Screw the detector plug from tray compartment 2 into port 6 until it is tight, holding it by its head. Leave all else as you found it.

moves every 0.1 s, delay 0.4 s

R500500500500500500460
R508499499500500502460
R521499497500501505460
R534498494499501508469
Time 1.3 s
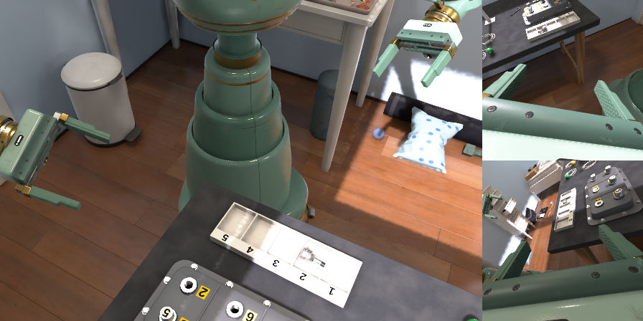C548 R435629360592534482471531409110e378572431 L575631423441550437449537577110e597587528

R543497492499502510500
R548497491499502511500
R549497492500502511500
R548497492500502511500
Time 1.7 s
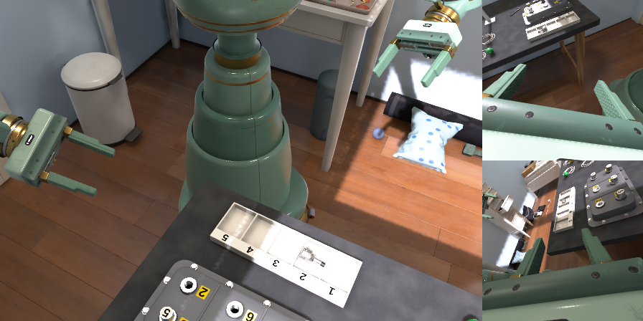C548 R441629359591538481469530410046e378572431 L575631423441550437449537577110e596587528

R548497491499502511500
R548497491499502511500
R548496492499502511500e525504469
R548496491499502512500e531511473
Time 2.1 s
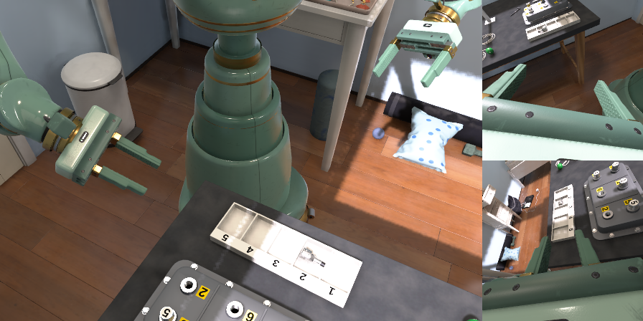C548 R461628355583551479462524410040e380571424 L575631423441550437449537577110e596587527

R548496491499502512500
R548496490499502512500
R548496490499502511500
R548496490499502511500
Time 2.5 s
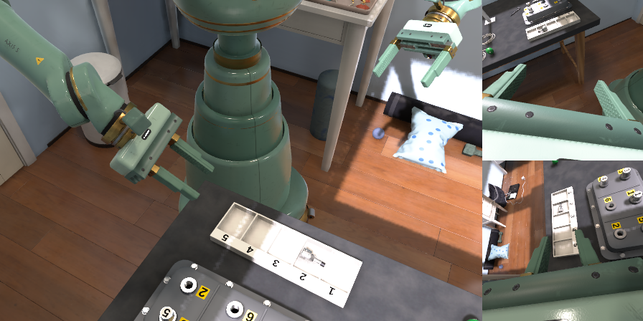C548 R482627351574563476457516411040e387570411 L575631423441550437449537577110e596587527

R547496491499502512500
R542496492499502510500
R533496494499502508500
R520497497499501505500
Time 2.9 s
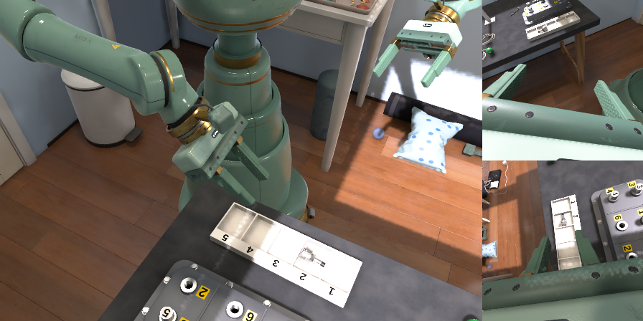C548 R503625347562574474453508412040e405576400 L575631423441550437449537577110e596587527

R508498499
hold
hold
hold
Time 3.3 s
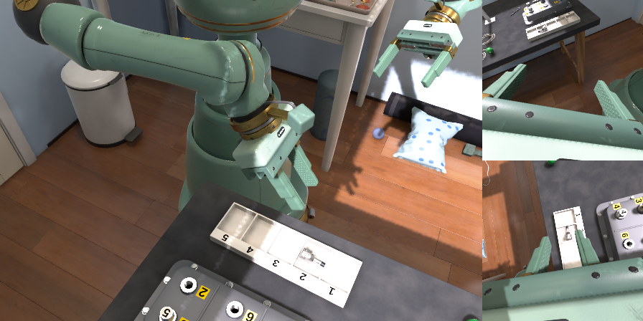C548 R520624344550582472450501414040e425577391 L575631423441550437449537577110e596587527

R500503501 L500502500e506498500
R500509501e499507497 L500508501e514498499
R500517500e499514495 L500516500e518502498
R499524499e499520496 L500523500e517507497
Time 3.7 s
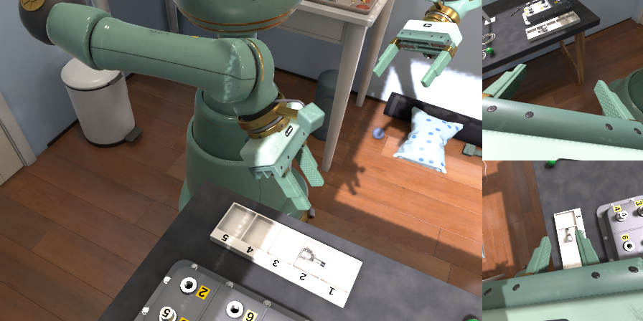C548 R520624343550582471450500414040e428576390 L575631423441550437449537577110e596587527

R500529500e500523497 L500528500e514511495
R500524500500500500500e500522497 L500525501e511512496
R500521500e500522496 L500521501e509513497
R500520501e499522496 L500520500e508513497
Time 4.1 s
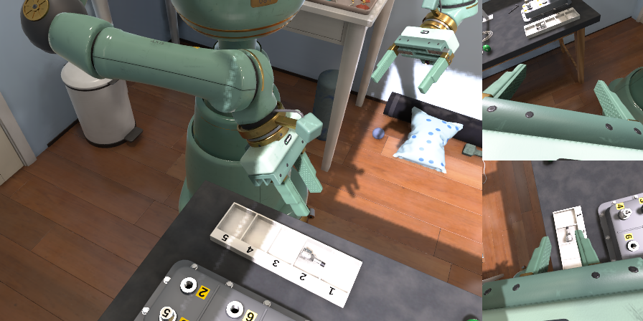C548 R520629344550582471450500414040e427579390 L575636423441550437449537577110e601587527

R500520501e499521496 L500520500e508513497
R499519500e498520496 L500519500e508513497
R499518500e498521495 L500518501e509512497
R500513500e498520494 L500513500e512509497
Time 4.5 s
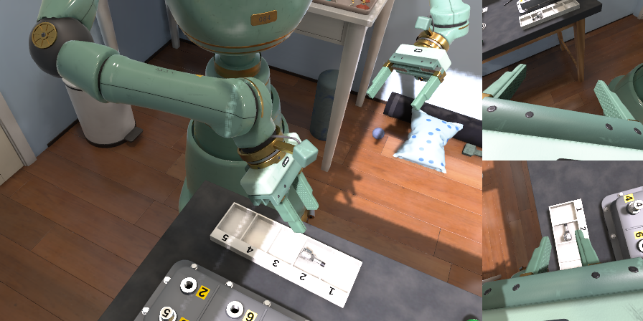C548 R521640343550582471450500414040e427589388 L575647423441550437449537577110e606592525

Re498512495 L500506500e510502498
Le505499499
hold
hold
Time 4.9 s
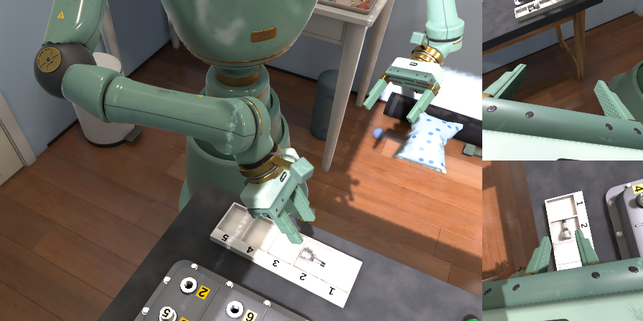C548 R520648343550582471450500414040e426598387 L575655423441550437449537577110e609598524

hold
R502507499500500500489
R503513497
R505519496
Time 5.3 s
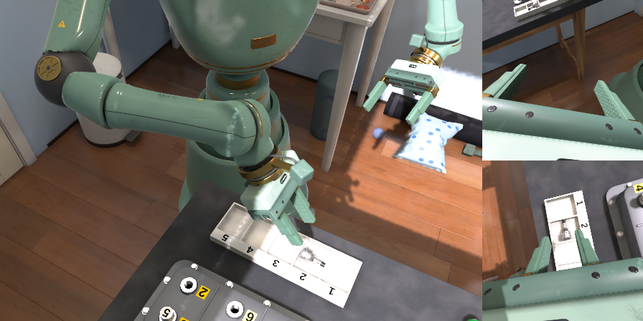C548 R520648343550582471450500414040e426601385 L575655423441550437449537577110e612598524

R506521495
R505520495
R504517497
R502513498499501500500
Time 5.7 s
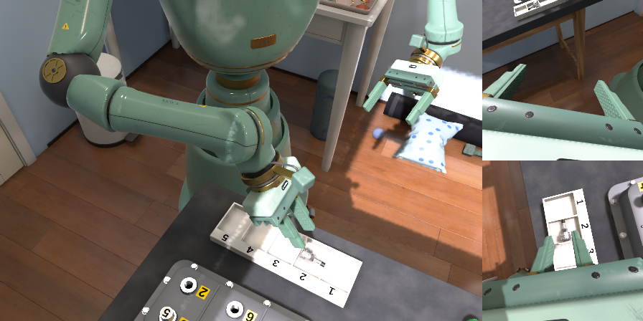C548 R521652342550582471450500414029e427602386 L575656423441550437449537577110e612598524

R501511499
R501508499
R501506500
R501503500
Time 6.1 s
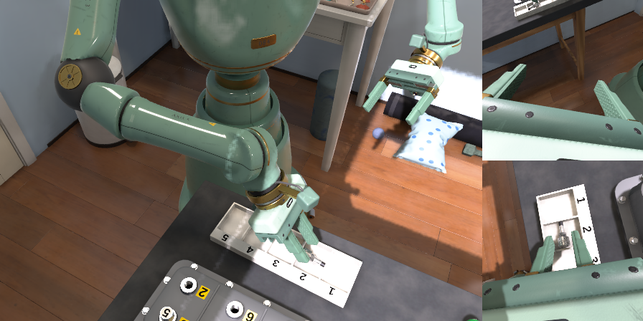C548 R524661341550582471450500414029e431605387 L575656423441550437449537577110e612598524

hold
hold
R500500500500500500471
hold
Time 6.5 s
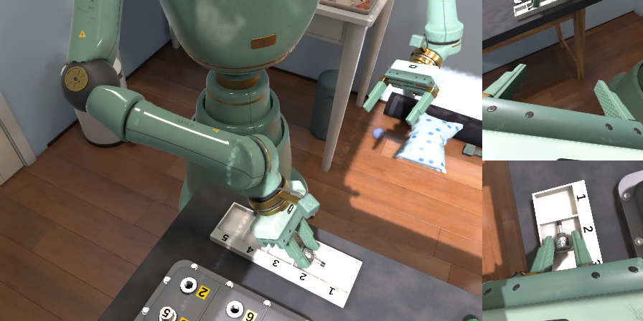C548 R524664340549582471449500414029e433607388 L575656423441550437449537577110e612598524

hold
hold
hold
hold
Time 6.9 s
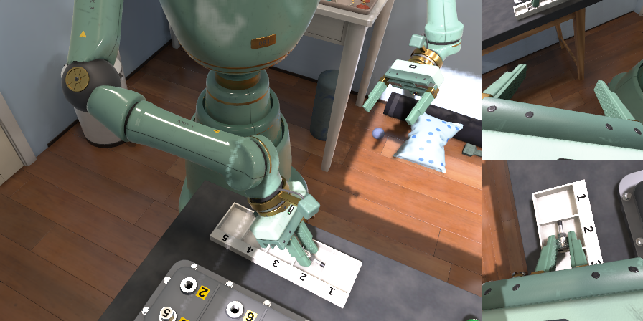C548 R524664340549582471449500414019e433607388 L575656423441550437449537577110e612598524

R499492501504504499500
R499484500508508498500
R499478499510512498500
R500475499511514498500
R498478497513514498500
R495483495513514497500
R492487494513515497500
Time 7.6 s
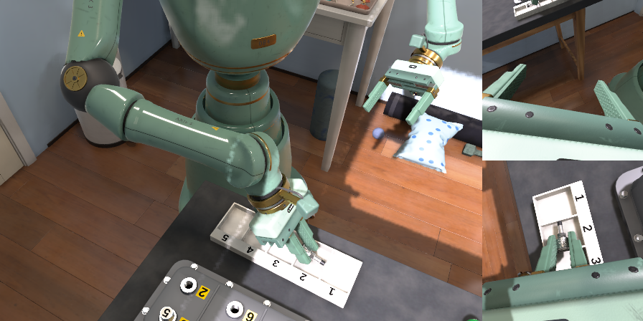C548 R524661340549583472444505417019e433606388 L575656423441550437449537577110e612598524

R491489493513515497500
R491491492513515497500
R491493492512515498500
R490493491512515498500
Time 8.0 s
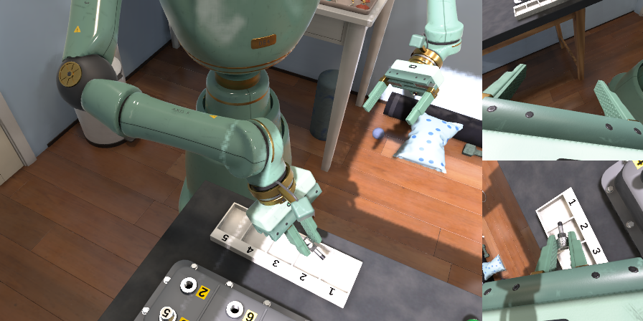C548 R523652339547585478429521433019e433603385 L575656423441550437449537577110e612598524

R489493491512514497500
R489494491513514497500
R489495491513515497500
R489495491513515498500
